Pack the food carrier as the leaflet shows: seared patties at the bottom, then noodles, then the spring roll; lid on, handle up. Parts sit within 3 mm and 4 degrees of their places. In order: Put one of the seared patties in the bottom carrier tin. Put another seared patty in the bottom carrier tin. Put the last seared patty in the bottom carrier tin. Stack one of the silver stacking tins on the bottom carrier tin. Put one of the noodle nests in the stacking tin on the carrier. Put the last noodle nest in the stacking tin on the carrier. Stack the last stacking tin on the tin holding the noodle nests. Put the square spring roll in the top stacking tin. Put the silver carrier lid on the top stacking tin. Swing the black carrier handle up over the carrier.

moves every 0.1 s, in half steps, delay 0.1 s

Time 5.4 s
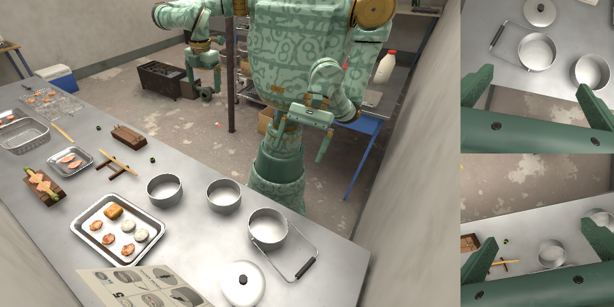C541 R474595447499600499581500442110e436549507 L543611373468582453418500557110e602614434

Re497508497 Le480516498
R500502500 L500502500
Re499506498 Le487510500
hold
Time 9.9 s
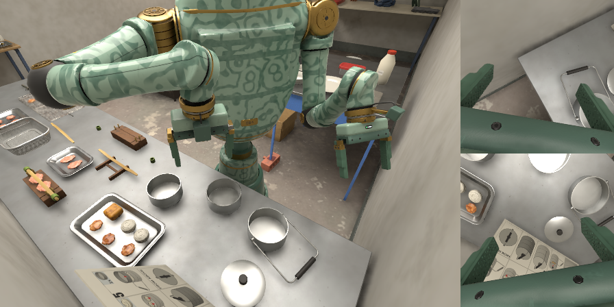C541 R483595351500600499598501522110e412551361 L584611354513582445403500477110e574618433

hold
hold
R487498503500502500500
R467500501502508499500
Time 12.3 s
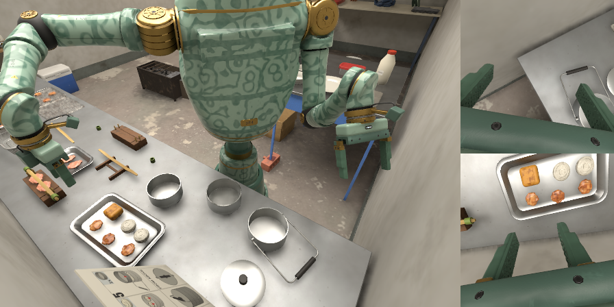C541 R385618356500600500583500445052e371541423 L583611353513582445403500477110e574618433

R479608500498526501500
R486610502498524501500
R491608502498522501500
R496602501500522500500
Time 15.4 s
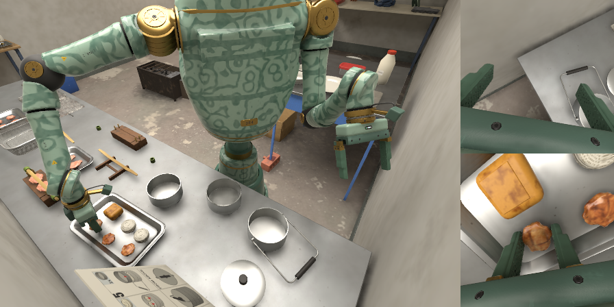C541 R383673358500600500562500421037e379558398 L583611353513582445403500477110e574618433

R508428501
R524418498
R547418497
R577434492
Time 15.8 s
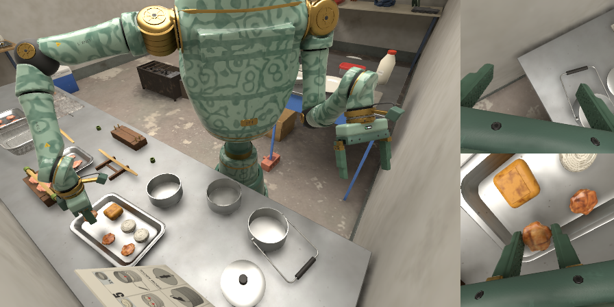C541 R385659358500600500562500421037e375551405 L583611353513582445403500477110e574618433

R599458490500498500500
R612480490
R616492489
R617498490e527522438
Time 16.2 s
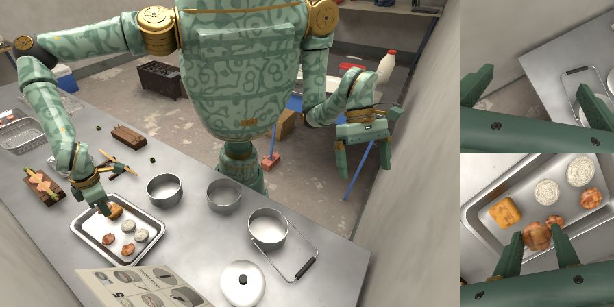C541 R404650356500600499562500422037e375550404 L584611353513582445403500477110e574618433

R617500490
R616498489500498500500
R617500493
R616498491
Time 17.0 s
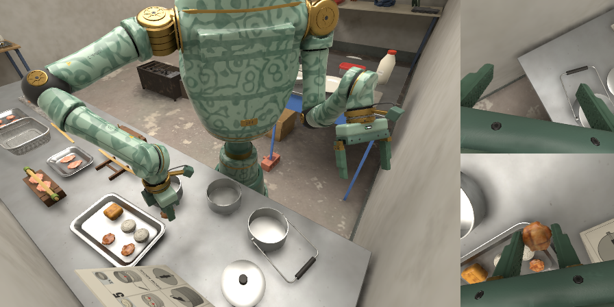C541 R453650351500600500563500422037e395561376 L583611353513582445403500477110e574618433

R614498490
R617498490
R617498490
R617498490500498500500
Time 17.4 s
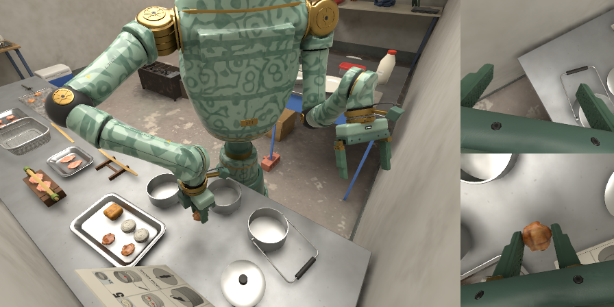C541 R478650349500600500563500423037e413567364 L583611353513582445403500477110e574618433

R616500489
R617498490
R612500490
R599512493
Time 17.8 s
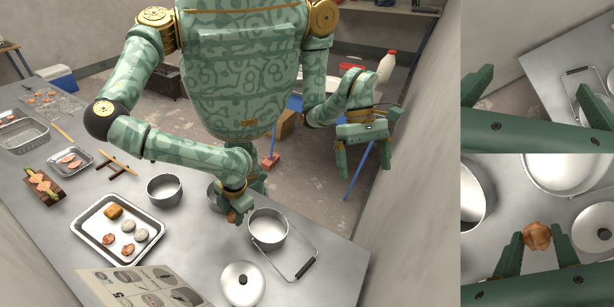C541 R502650346500600501564501423037e436570357 L584611353513582445403500477110e574618433

R580524493
R550534494
R521536498
R504524499
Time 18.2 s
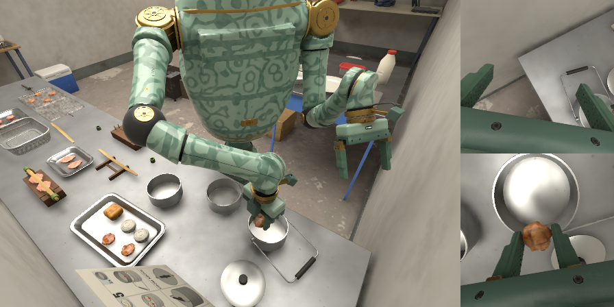C541 R520654345500600501564501423037e453574357 L584611353513582445403500477110e574618433

hold
hold
hold
hold
R500514500
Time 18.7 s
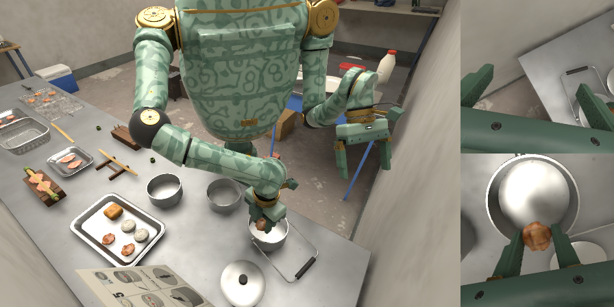C541 R520657345500600500564500423037e454576358 L584611353513582445403500477110e574618433

R503528500
R504546502
R503558503
R500552503
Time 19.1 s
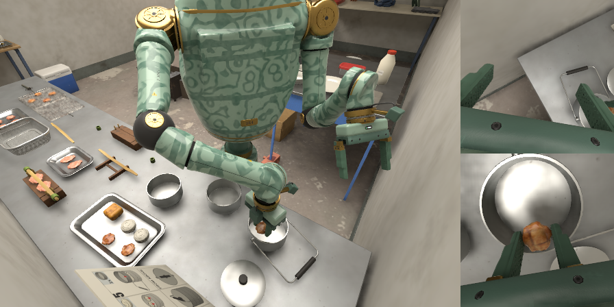C541 R521663345500600500564501423037e457579360 L584611353513582445403500477110e574618433

R500536500
R500526500
R500522500
R500512503
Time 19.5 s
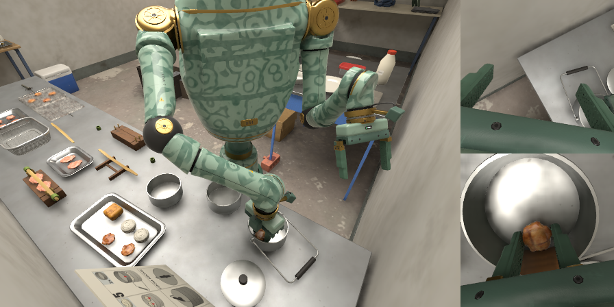C541 R521672345500600500564500423037e459584363 L584611353513582445403500477110e574618433

hold
hold
R500500500
hold
R500498500500500500514
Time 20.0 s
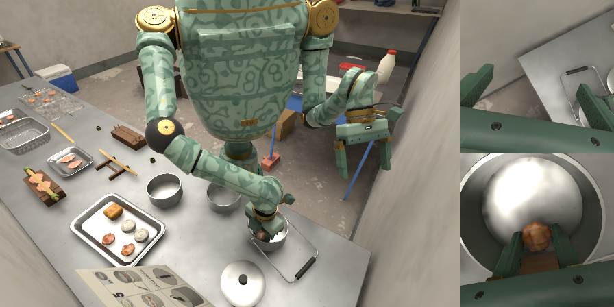C541 R521674345500600500564500423037e460585363 L584611353513582445403500477110e574618433

R500498500500500500507
R500498500
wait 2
R500498500
hold
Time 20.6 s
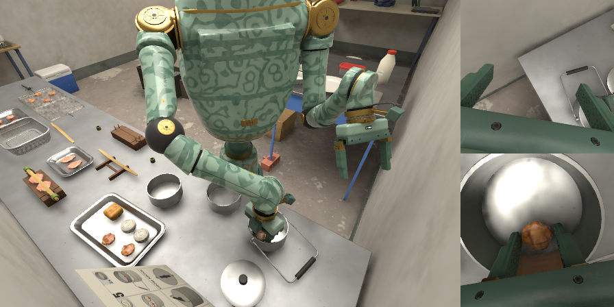C541 R521673345500600500564500423044e460585363 L584611353513582445403500477110e574618433

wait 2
R498482501
R498464501
R500446500
R497436500
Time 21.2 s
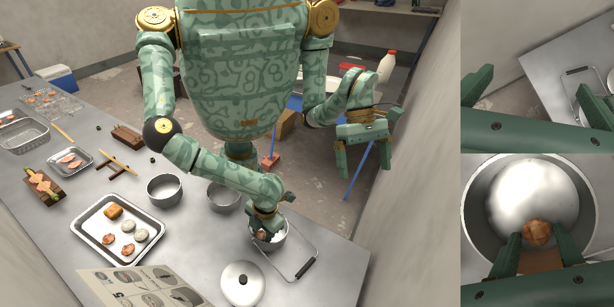C541 R521670345500600500564500423044e458583362 L584611353513582445403500477110e574618433

R492430499500496500500
R480432498500490500500
R455444496501486502500
R425462492501484502508
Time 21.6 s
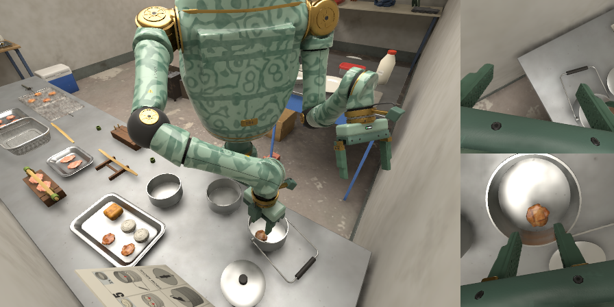C541 R519656345501600499566499425044e453574357 L584611353513582445403500477110e574618433

R402482489501480502500
R389496489500478500500
R386502489502478499500
R385502487503478500500
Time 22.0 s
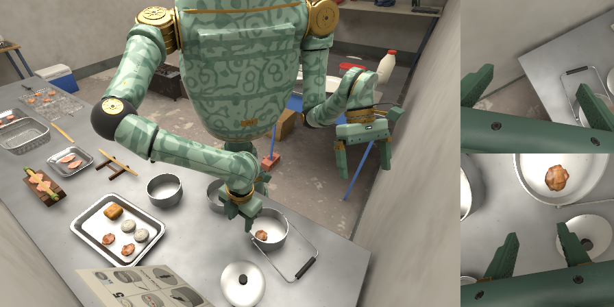C541 R501651343500600499576499435052e435568356 L584611353513582445403500477110e574618433

R385500487501478502500e410484526
R385500487501478502500
R385500487500478500500
R386500486500478500500
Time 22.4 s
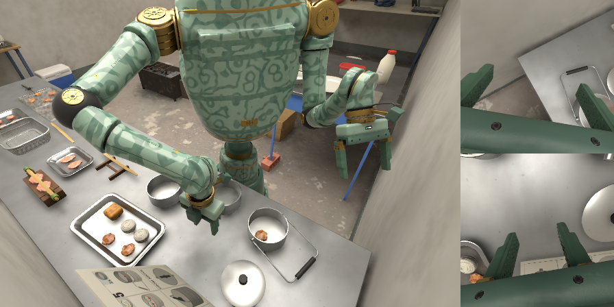C541 R473651339500600500587500450052e411562364 L584611353513582445403500477110e574618433

R386500486500478500500
R386500486501478502500
R388500488501478502500
R388500488500478500500
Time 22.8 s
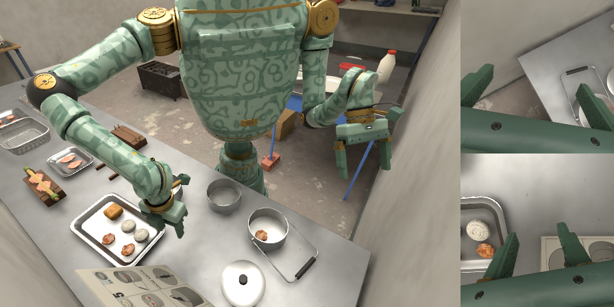C541 R452651337501600500593499463052e400559370 L584611353513582445403500477110e574618433

R386500486500478500500
R389500486500480500500
R402512489500482500500
R423526492498482501500
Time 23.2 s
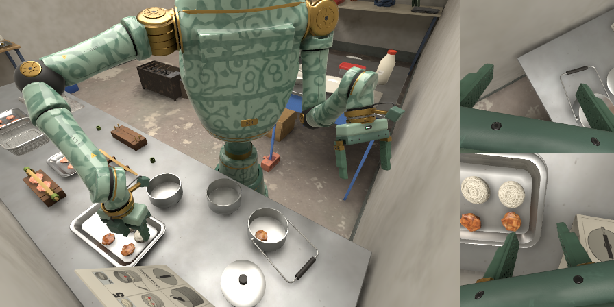C541 R426651334501600500598499480052e388555381 L583611353513582445403500477110e574618433

R452534496498486501500
R477534498501492502500
R494522500500496500500
R500508500
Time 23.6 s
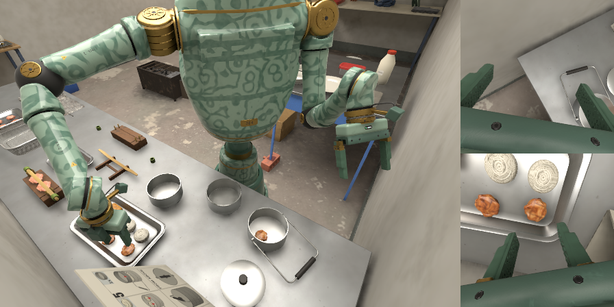C541 R417657333500600500599500488052e388557382 L583611353513582445403500477110e574618433

hold
hold
hold
hold
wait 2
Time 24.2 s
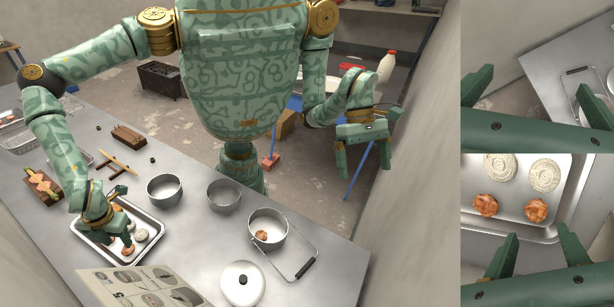C541 R417658333500600500599500489052e389558382 L583611353513582445403500477110e574618433

R503508503500494500500
R504518507500486500500
R503532513500478500500
R502544514500474500500
R503550510500482500500
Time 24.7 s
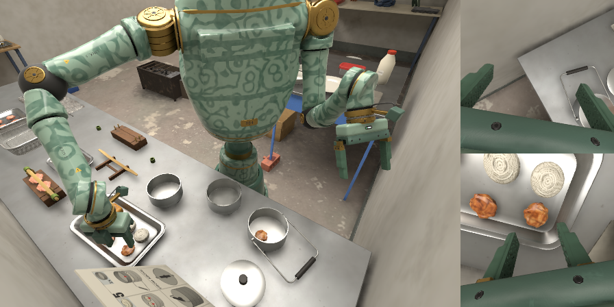C541 R417662334500600500600500498052e390559381 L584611353513582445403500477110e574618433

R502550506
R501540502
R500528500
R500514500
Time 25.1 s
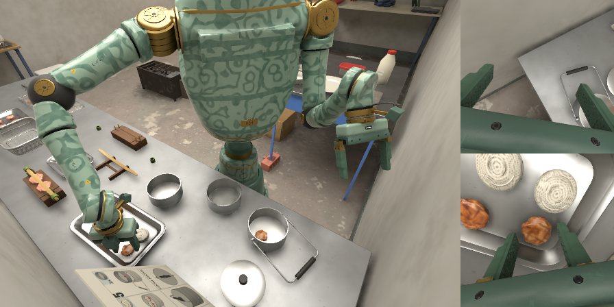C541 R417672336500600500600500506052e393565379 L584611353513582445403500477110e574618433

hold
hold
R500498500500498500480
hold
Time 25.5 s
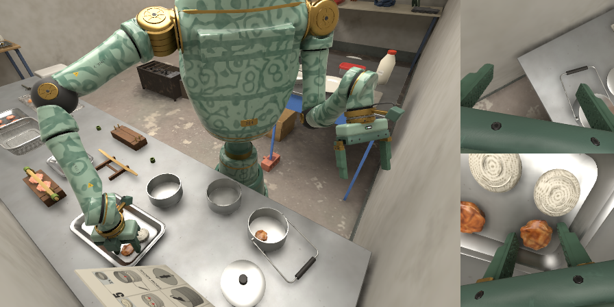C541 R418674336500600500600500506052e394566378 L583611353513582445403500477110e574618433

hold
hold
hold
R501500502498500501495
hold
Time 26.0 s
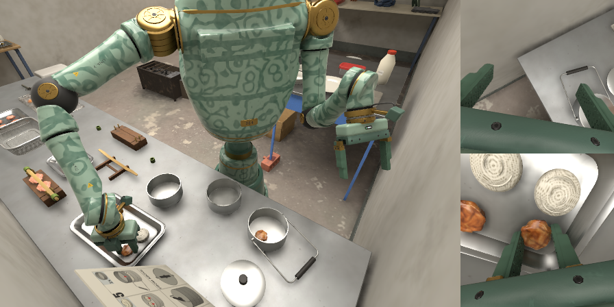C541 R418674336500600500600500507036e394566378 L583611353513582445403500477110e574618433

hold
hold
R498484501
R498464501
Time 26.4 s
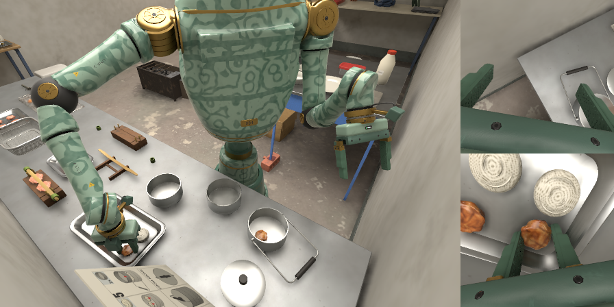C541 R418674336500600500600500507036e394566378 L584611353513582445403500477110e574618433

R500444500
R506432500
R522420505
R542418509503498500500
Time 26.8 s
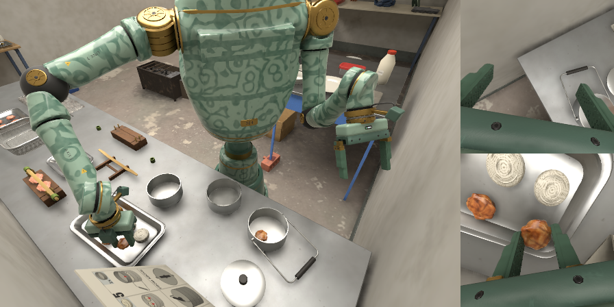C541 R418662336500600499600500506036e390560381 L583611353513582445403500477110e574618433

R570434514e501472492
R592458519500496500500
R606478520500496500500
R612492521
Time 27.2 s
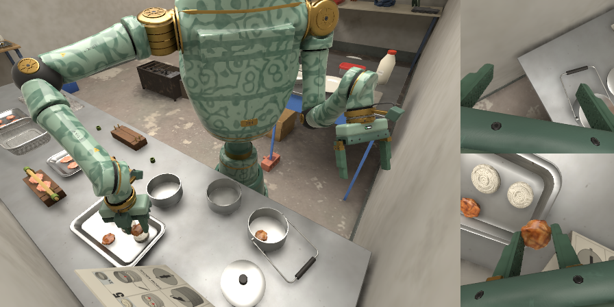C541 R437650339500600499600500509036e391555378 L584611353513582445403500477110e574619433

R612498524502498499500
R612498524500496500500
R613498522500496500500
R612498521500496500500
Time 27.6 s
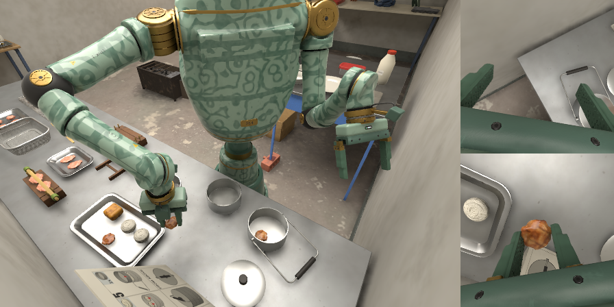C541 R458649343499600500599501510036e400558370 L583611353513582445403500477110e574619433

R610500522
R610500522499498498500
R612500524499496498500
R612498524
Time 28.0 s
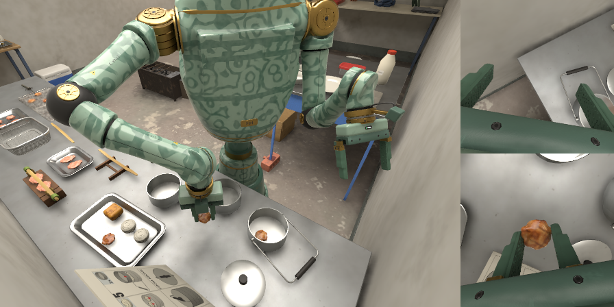C541 R481650348500600500599500512036e416562361 L583611353513582445403500477110e574619433

R612498521500496500500
R610498522
R612498521
R607500522500498497500
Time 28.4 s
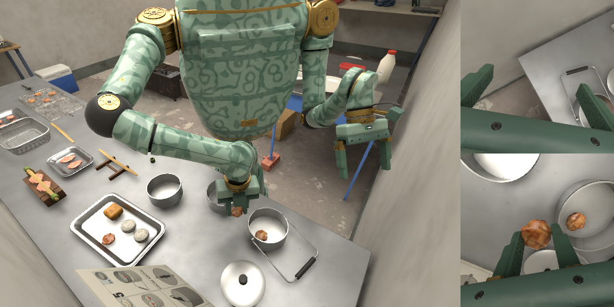C541 R505650352499600500599501514036e437565355 L584611353513582445403500477110e574619433

R593512521500496497500
R574526516
R546534508
R521536503499498498500
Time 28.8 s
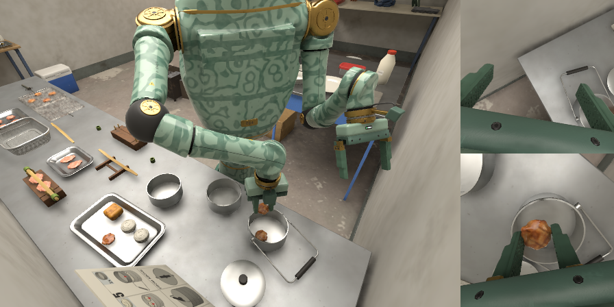C541 R523653356500600501599500516036e456569356 L584611353513582445403500477110e574619433

R503524500
R498508501
hold
hold
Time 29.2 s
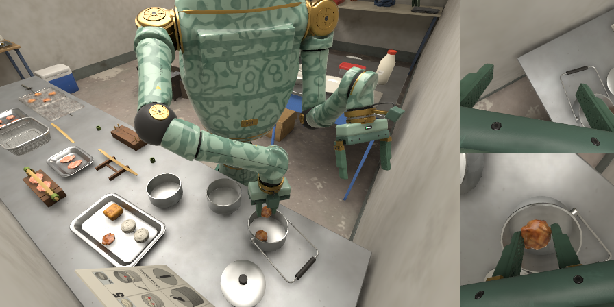C541 R525657356500600500599500517036e459573357 L583611353513582445403500477110e574619433

R500512500
R502528499
R502548499
R500558500
R501550502
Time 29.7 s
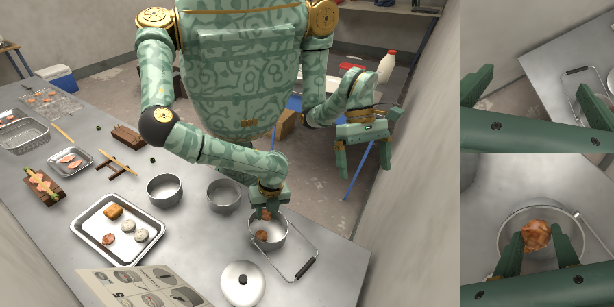C541 R525663356500600500599500517036e460576359 L584611353513582445403500477110e574619433

R500536500
R500526500
R500520500
R500512503
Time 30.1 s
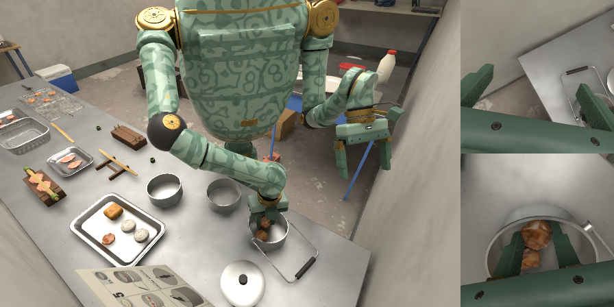C541 R525672355500600500599500517036e463581362 L584611353513582445403500477110e574619433

hold
R500500500
hold
R500500500500500500515
R500498500500500500507
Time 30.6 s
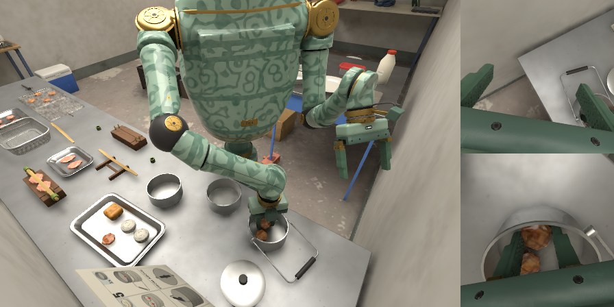C541 R525673356500600500599500517036e463582362 L584611353513582445403500477110e574619433

R500496500
hold
hold
hold
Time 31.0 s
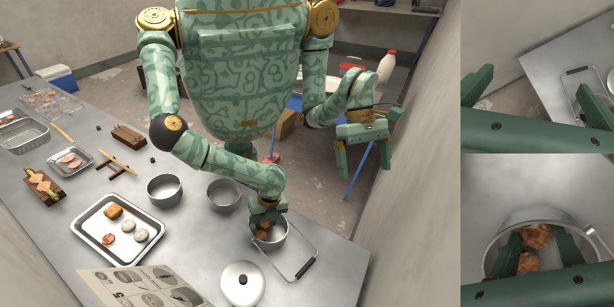C541 R525673356500600500599500517043e463582362 L584611353513582445403500477110e574619433

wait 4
R498500501
hold
hold
hold
R498482501
R498464501
R500446500
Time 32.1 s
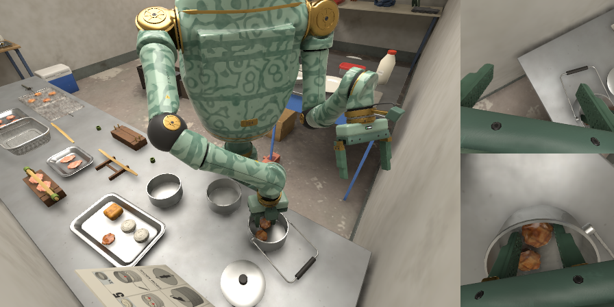C541 R525671356500600500599500517043e462581362 L584611353513582445403500477110e574619433

R497436500e485466482
R492430499501504502500e476462481
R480430498501508502500e469462482
R454446495501512502500
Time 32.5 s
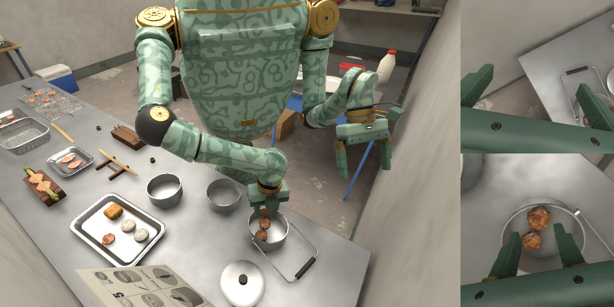C541 R524657356500600500599500515043e459574358 L584611353513582445403500477110e574618433

R425464492500516500500
R401482492500518500500
R389494489501518502509
R386500489501520502500
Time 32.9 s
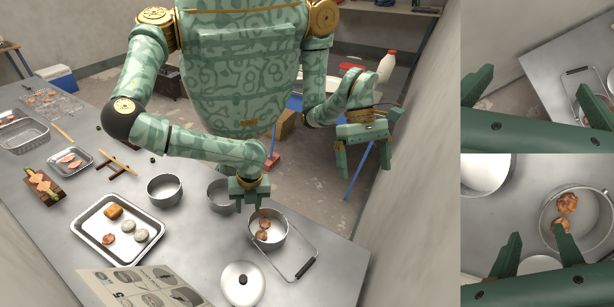C541 R507650354500600500600500504043e444568355 L584611353513582445403500477110e574618433

R386502489501520502500
R386502489501520502500
R385500487500518500500
R385500487500518500500
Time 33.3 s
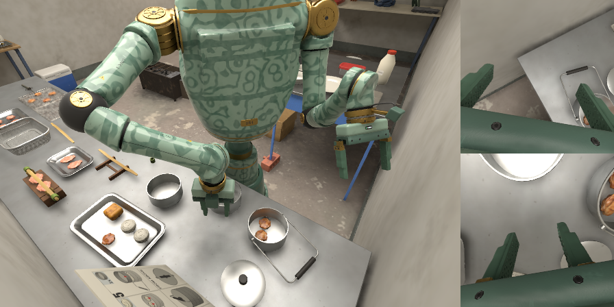C541 R483651351500600500599500489052e422565359 L584611353513582445403500477110e574618433

R386500489501520502500
R386500489501520502500
R386500489498520501500
R386500489498520501500
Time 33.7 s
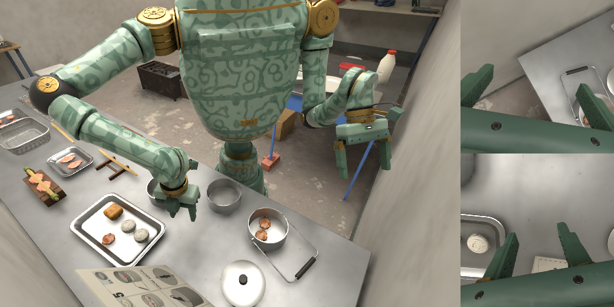C541 R459651349500600500597500476052e402561369 L584611353513582445403500477110e574618433

R386500489501518502500
R388500488501518502500
R388500488500520500500
R388500488500520500500
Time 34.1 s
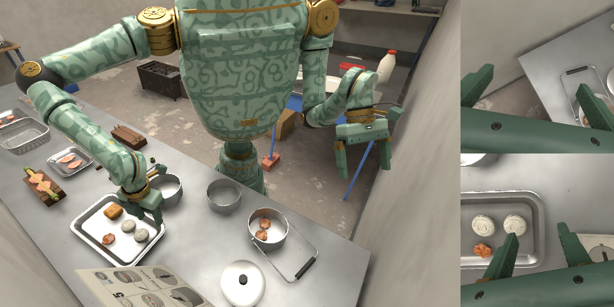C541 R435651346500600500593500463052e389557381 L583611353513582445403500477110e574618433

R388500488500520500500
R388500488500520500500
R388502488501518502500
R403512490500516503500
